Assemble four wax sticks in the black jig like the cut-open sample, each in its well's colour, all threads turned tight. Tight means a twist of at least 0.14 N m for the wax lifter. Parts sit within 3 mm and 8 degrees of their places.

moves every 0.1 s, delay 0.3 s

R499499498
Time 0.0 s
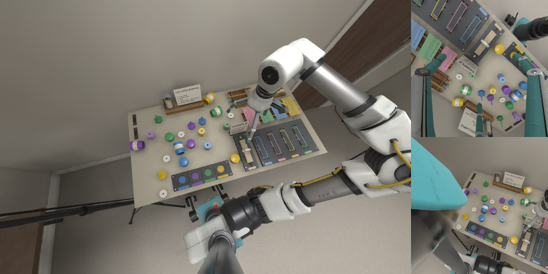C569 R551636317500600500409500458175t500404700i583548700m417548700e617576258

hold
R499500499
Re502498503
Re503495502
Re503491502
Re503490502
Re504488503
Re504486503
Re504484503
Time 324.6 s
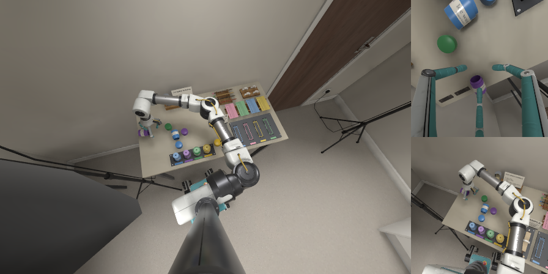C569 R406724344483598497425485435072t500458699i537522699m463521699e507658346

R487510503497517502500
R494508501
R498505499500503501500
hold
hold
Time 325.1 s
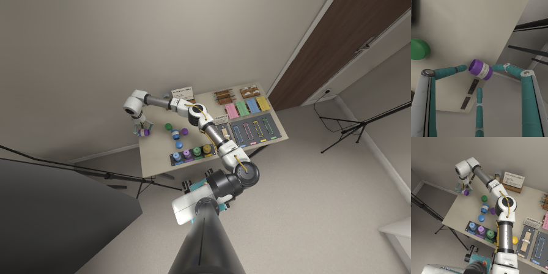C569 R390729349478598497403478488072t500458699i537522699m463521699e494661339

hold
R500505499500501500500
R500512499500502500500
R500526499
R500536499
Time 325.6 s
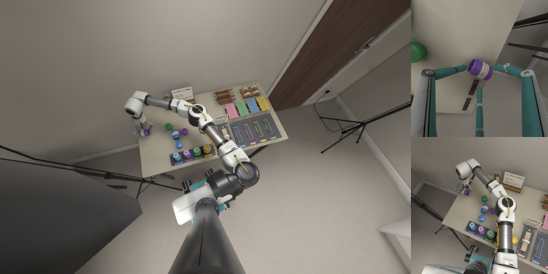C569 R389730349478597497403478490072t500458699i537522699m463521699e494661339

R500535498
R499525499
R500515498
R500508499
hold
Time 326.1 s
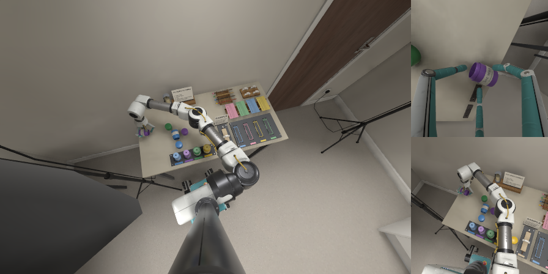C569 R389740349478597498403478492072t500458699i537522699m463521699e494667338

R500502499
hold
hold
hold
Rt500503500i498498500m502498500
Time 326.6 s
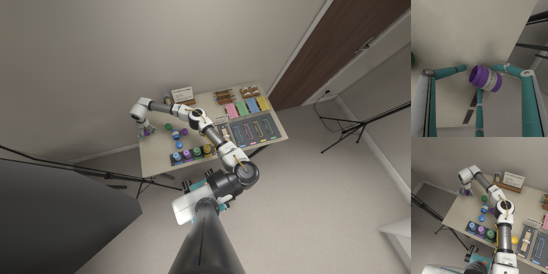C569 R389745349478597498403477492072t500458699i537522699m463521699e494669337

Rt500505500i496497500m504497500
Rt500505500
Rt500505500i496498500m504498500
Rt500501500i499500500m501500500
Rt500504499i494497499m506497499
Rt500508499i489494498m512494498
